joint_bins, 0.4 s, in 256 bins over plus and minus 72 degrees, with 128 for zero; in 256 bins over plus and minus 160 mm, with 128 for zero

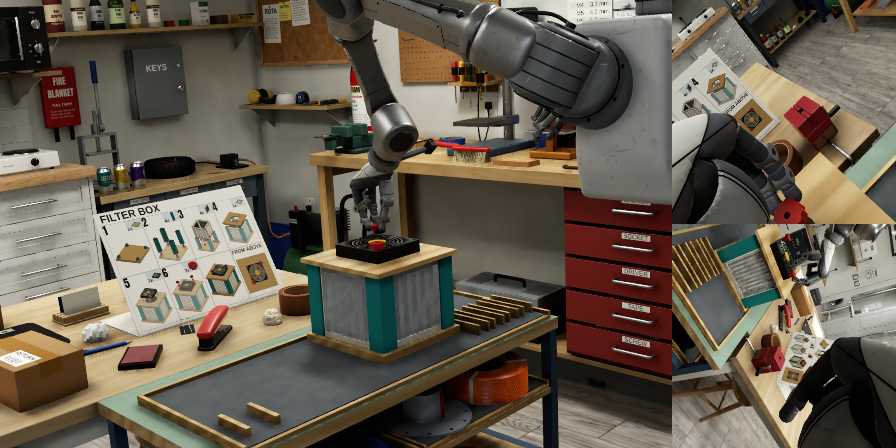R joints 19 68 6 94 104 -77 -87, 625 -521 342, 57 1 -82, 5 100 5, 25, tips 14 22 134, 16 80 135, 7 47 80, -11 43 71. L joints 112 37 -126 100 -122 34 -81, 631 75 233, 0 1 -100, -98 20 0, 19, tips 16 -33 134, 26 -68 135, 6 -68 135, -11 -47 60. Torso joints 801. Base. Camera -639 1319 617, 73 -65 -21, -67 -74 -7

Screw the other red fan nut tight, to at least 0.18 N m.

128 128 128 128 128 128 128 62 128 128 128 128 128 128 128 128 128 128 128 128 128 128 128 128 127 127 127 53 127 137 130 129 123 130 128 123 130 128 128 128 128 128 128 128
